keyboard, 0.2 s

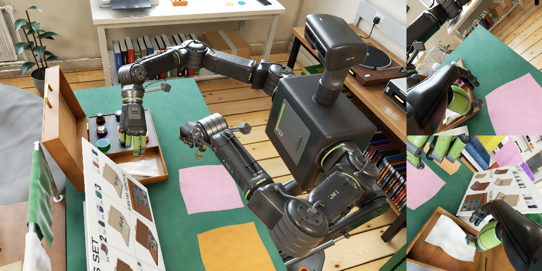R -146 742 701, -9 98 -16, 24 -13 -96, 28, tips 15 26 124, 24 69 125, 6 68 126, -10 40 66, -22 39 59. L 35 722 690, -8 100 4, 26 6 -96, 29, tips 15 -25 124, 24 -69 126, 6 -68 125, -10 -41 66, -21 -39 59. Base. Camera 1635, 5 69 72, 100 -8 0

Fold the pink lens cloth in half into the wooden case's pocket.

R> d24 r3 w5 i1 l1 L> d16 f4 s2 l1 x1
